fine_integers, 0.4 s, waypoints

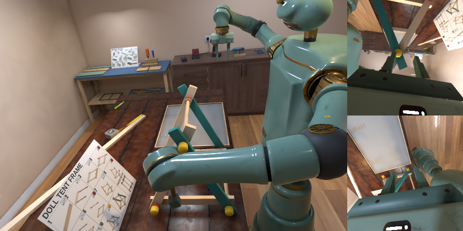R 285 -387 482, 0 0 -100, -100 7 0, 46. L 481 337 388, 8 -82 -57, 99 1 13, 46. Base. Camera 368 856 825, 16 -86 -48, -99 -11 -12
28471,-38669,48242,-21381,22953,17,4601,48061,33728,38775,16581,15667,-7280,4604,0,0,0

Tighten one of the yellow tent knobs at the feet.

28558,-38407,48304,-21411,22969,-6,4601,48142,33985,38677,16574,15643,-7309,4604,2923,6628,-15
